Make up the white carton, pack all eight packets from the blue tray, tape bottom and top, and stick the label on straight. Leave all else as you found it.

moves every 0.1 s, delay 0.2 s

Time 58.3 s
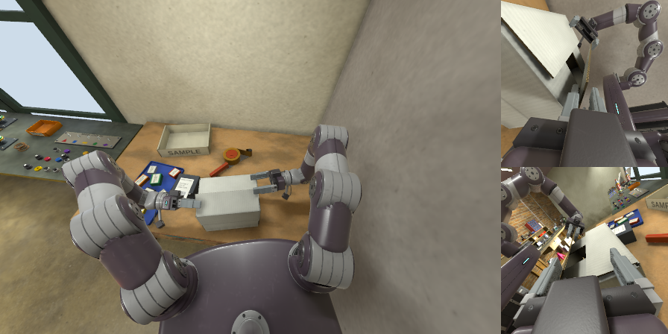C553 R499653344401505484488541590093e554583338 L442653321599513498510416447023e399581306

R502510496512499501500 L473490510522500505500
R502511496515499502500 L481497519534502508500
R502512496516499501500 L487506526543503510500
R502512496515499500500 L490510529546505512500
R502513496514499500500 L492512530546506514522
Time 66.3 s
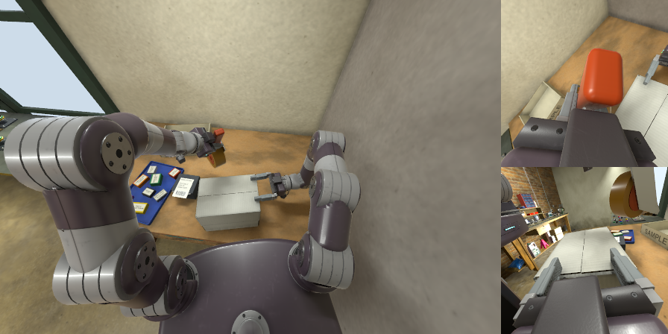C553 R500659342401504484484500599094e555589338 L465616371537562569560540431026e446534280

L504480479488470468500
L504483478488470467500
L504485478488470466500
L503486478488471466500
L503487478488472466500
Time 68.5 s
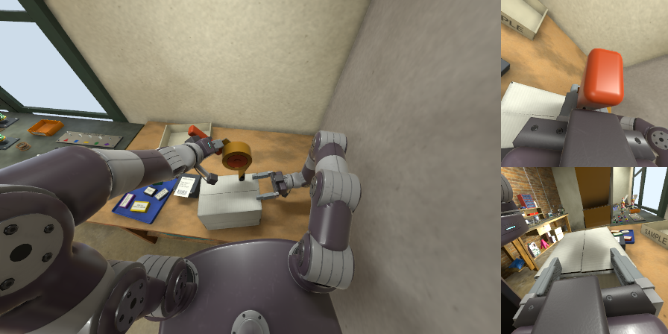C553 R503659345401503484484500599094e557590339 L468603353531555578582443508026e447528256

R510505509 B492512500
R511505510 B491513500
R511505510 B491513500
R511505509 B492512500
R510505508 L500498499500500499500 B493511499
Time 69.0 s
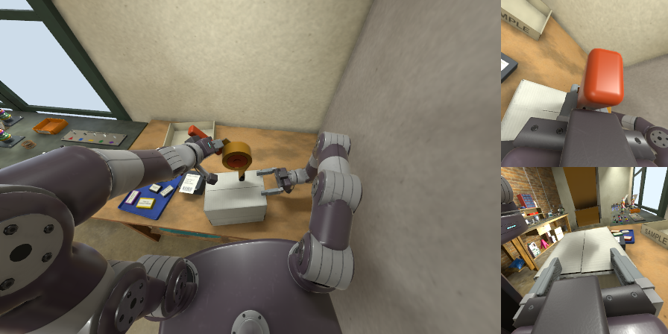C553 R508659350401504484484500599094e560592339 L468603353531555578582443508026e447528255

R509505509 B493510499
R508505507 B493509500
R507505505 B495507500
R505505503 L500499498500500499500 B496505500
B498504500
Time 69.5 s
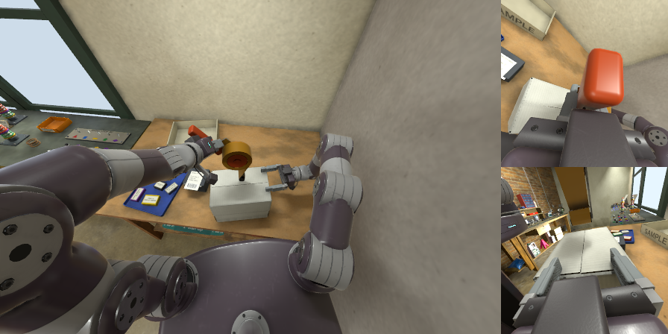C553 R513659354401504484484500599094e563593339 L468603353531555578582443508026e447528255

R502505501 L501499500
hold
hold
hold
hold
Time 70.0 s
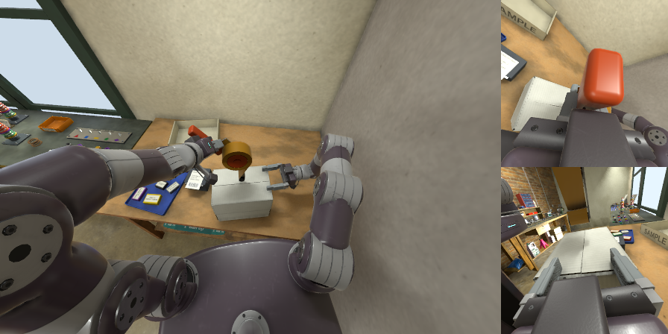C553 R513659355401504484484500599094e563593339 L468603353531555578582443508026e447528255

R500501499500500500500 L520503501
R500502499 L541507503
L552510502500501500500e509503519
R500504499 L552510501e514501524
L550512500499501500500
L548513500
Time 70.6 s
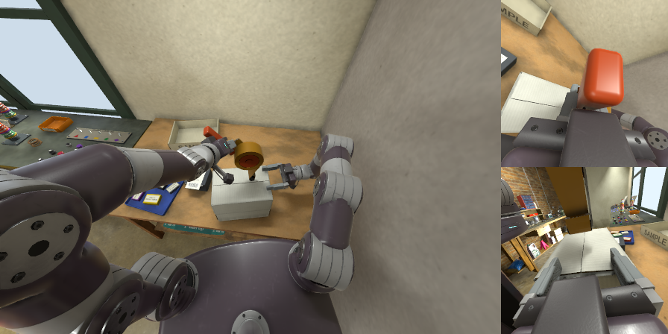C553 R513659355401503484484500599094e563594339 L484607355530555578582444508026e450530263

L539515500500501500500
L530519500500501501500
L521522499500501501500
L515522499500501501500
L508515498
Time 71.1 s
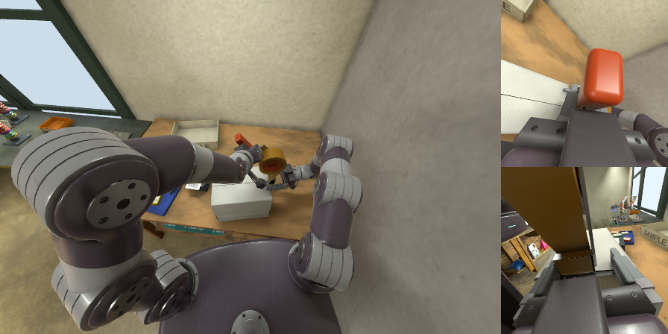C553 R513659355401502484484500599094e562594339 L504617357528556578583446509026e462534275

hold
hold
hold
hold
hold
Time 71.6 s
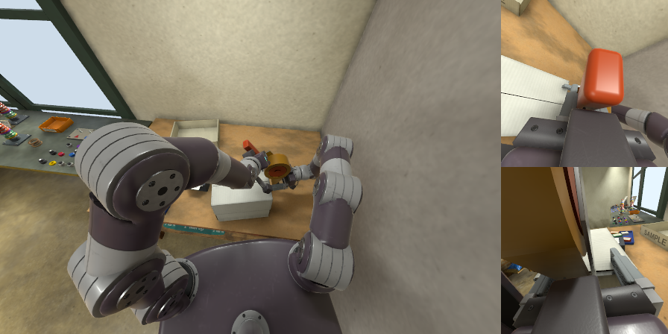C553 R513659355401503484484500599094e563594339 L507622357528556578584447508026e465536277

L499497499
hold
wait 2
L504502500499500504500
L509506502499500508500
L511505502499500510500
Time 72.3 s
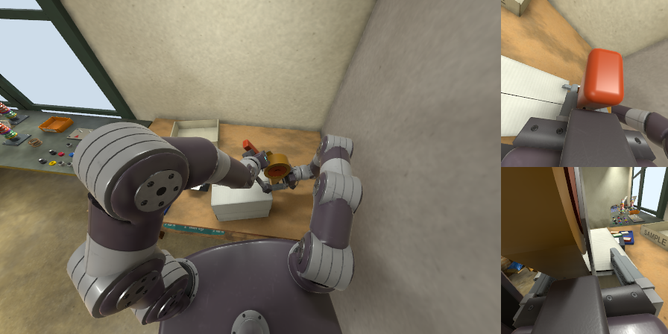C553 R513659355401503484484500599094e563594339 L507622357528557578585447508026e466536278

L508502500499500510500
L505501498499501506500
L501501498
L499496498
L497490498
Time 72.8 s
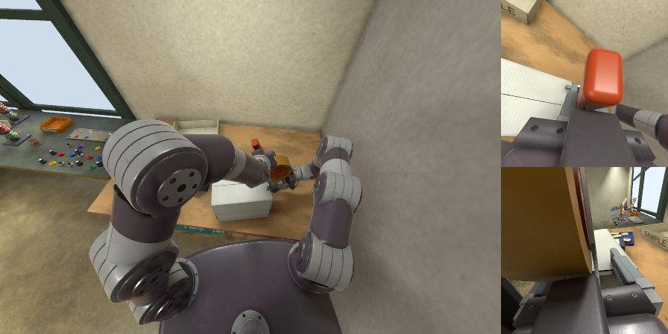C553 R513660355401500484484500599094e563596339 L511623358518561577591460510026e470536279

L492489498500501498500
L486490498501500494500
L484492498502499493500
L484495498501499494500
L484498498500499495500
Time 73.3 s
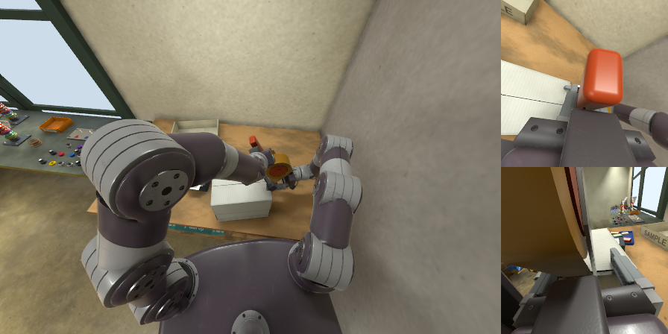C553 R513660355401502484484500599094e562595339 L508619358523560577589455509026e465534276

L484499498500499495500
L484500498501500494500
L482502497501500495500
L479503498501499495500
L477504498501499496500
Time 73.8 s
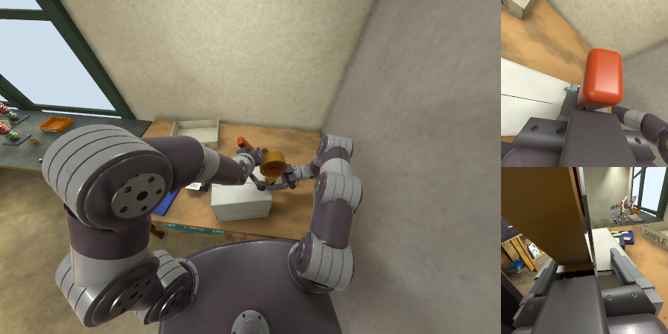C553 R513660355401503484484500599094e562595339 L501619357531555577582444508026e459534274

L473506498500499496500
L469508498500499496500
L468509498500499496500
L468509497500499496500
L468509498501498496500
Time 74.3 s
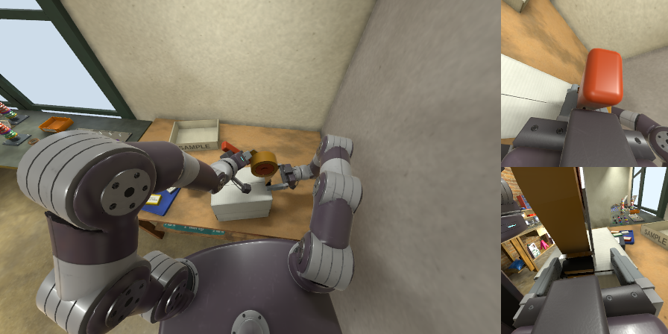C553 R513660355401503484484500599094e563595339 L489621356539549578573432506026e453536275

L468509498501498496500
L465510498500499496500
L461510497500499496500
L460510497500498497500
L460509497500498498500
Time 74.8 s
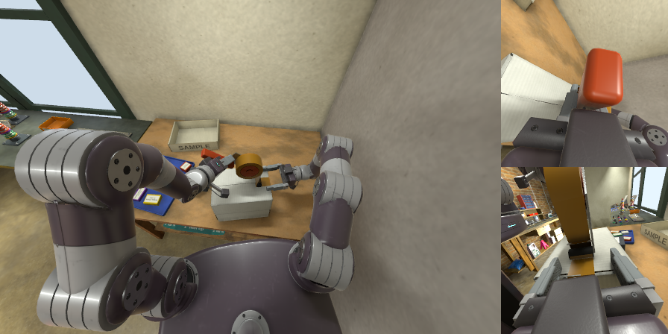C553 R513660355401503484484500599094e563594339 L472626354546541579562421505026e445539282

L459506497500499500500
L459503497
L458501497
L459501497
L459501497500498504500
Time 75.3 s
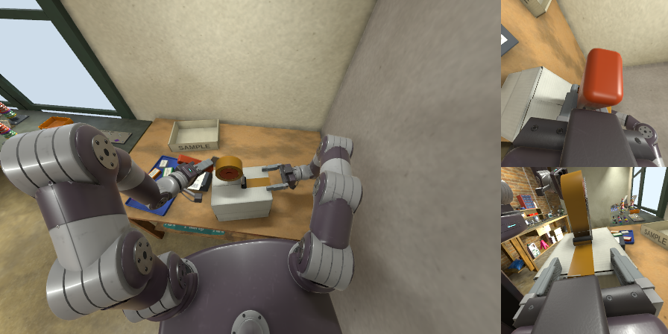C553 R513660355401503484484500599094e563594339 L450628351549538579556417505026e431542285

L458501498
L459501497
L459501497
L463501498
L467501499
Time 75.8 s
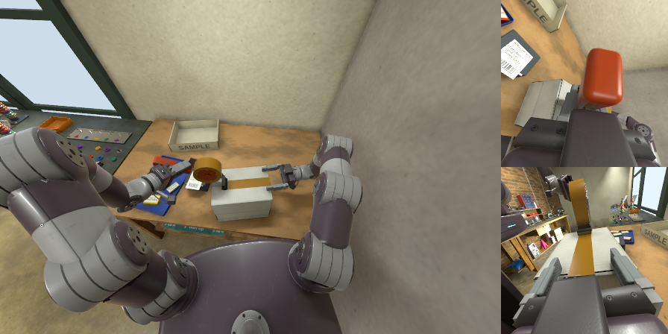C553 R513660355401503484484501599094e563595339 L429628349549538579556417505026e419544283

L472502498
L475503498500499503500
L481504499501499500500
L487506499
L496507499501499497500
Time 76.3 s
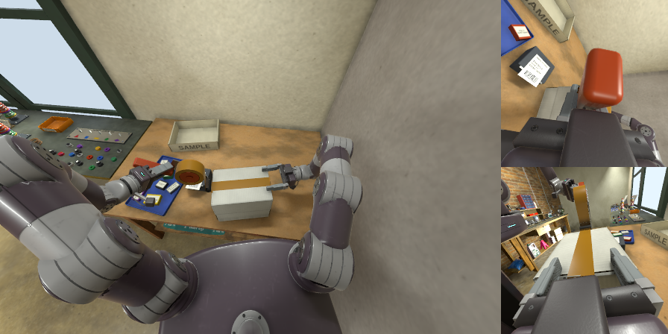C553 R513660355401503484484501599094e563594339 L416629348547540579558419506026e412546282

L504507500501500497500
L510505500500500497500
L511502500500500497500
L508500499
L503499499
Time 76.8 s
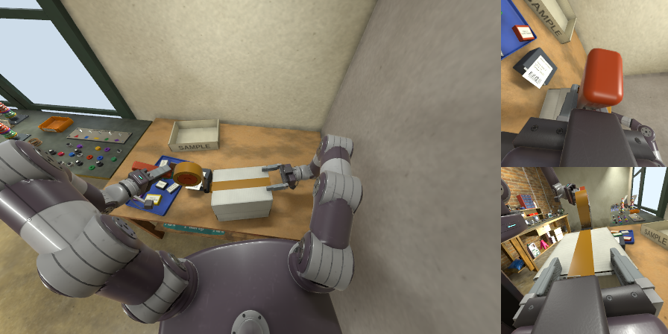C553 R513660354401503484484501599094e563594339 L416634348548537580555417506026e410549284

hold
hold
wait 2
L502498499501500498500
hold
hold
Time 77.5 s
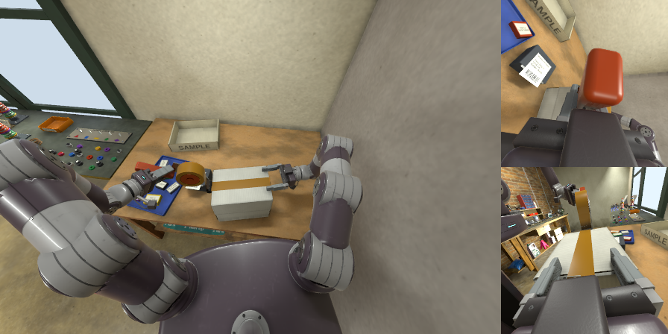C553 R513660355401503484484500599094e563594339 L417634348548537580555417506026e410549285

L502504500500500498500
L503510499
L503512499
L503511499
L503511499
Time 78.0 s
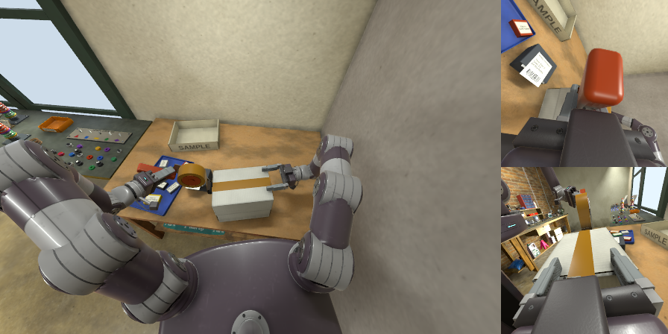C553 R513660355401503484484501599094e563594339 L418638348548537580555417506026e408552286

L504509499500500499500
L510498500499500505500
L517487501499500511500
L521481500499501514500
L522481500499501515500
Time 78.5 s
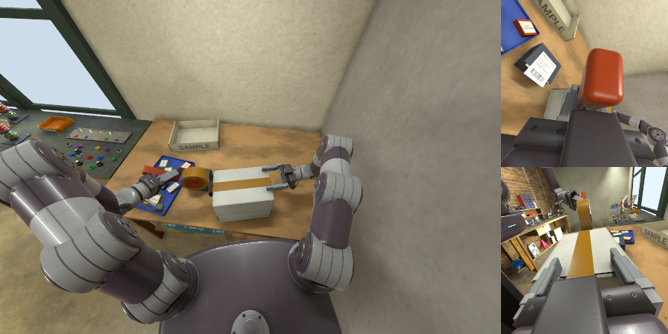C553 R513660354401503484484501599094e563594339 L423639349542544579565424507026e412550287

L522483501499501515500
L522484501498501514500
L523485501498501514500
L523487501499501513500
L515492499500501507500
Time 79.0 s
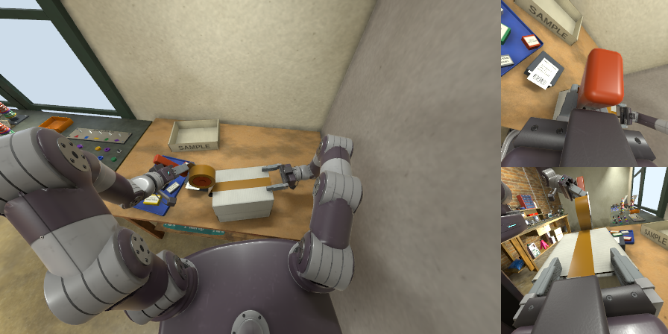C553 R513660355401503484484501599094e563594339 L434631350526558577586449509026e433538278

Le504495499
L501498499
hold
hold
L503498499
